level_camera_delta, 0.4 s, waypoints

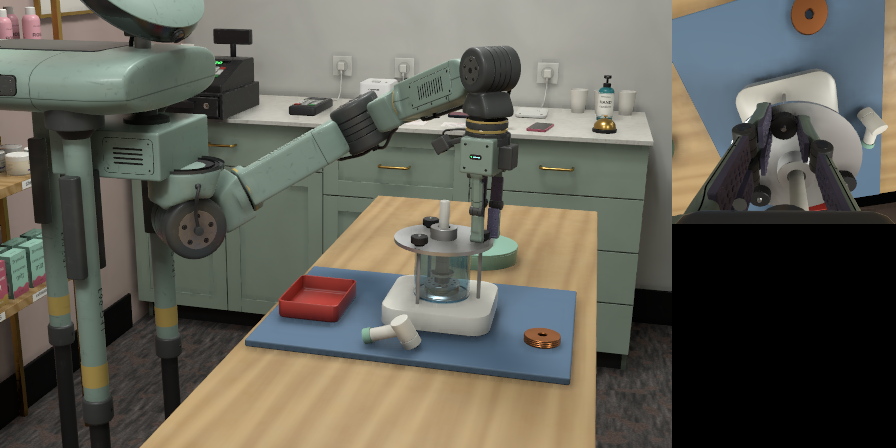R 229 399 1354, 0 100 0, -49 0 -87, 23. Base. Camera 564, 0 28 96, 100 0 0

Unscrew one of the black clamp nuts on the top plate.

R501500500500418500491 B500500500
